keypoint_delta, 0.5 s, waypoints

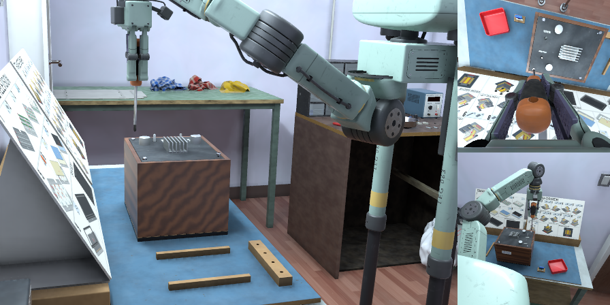R -202 119 1209, 0 100 0, 46 0 -89, 29. Base. Camera 441, 1 24 97, 100 -4 0

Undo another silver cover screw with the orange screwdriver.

R498503499524500476474500523 B500500500
